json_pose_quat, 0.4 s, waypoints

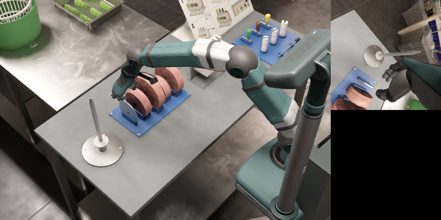R 625 266 249, 31 -44 -84, 21 90 -39, 34, tips 15 23 124, 21 71 125, 4 71 125. Base. Camera -429 904 1535, 52 -40 -75, -65 -76 -4
{"arm": {"position": [0.625, 0.266, 0.249], "rotation": [0.178, 0.068, 0.958, -0.215], "gripper": 0.034, "thumb": [0.015, 0.023, 0.124], "index": [0.021, 0.071, 0.125], "middle": [0.004, 0.071, 0.125]}, "base": [0.000, 0.000, 0.000]}

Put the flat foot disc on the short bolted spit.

{"arm": {"position": [0.680, 0.241, 0.129], "rotation": [0.163, 0.029, 0.954, -0.250], "index": [0.021, 0.072, 0.125], "middle": [0.004, 0.071, 0.126]}}
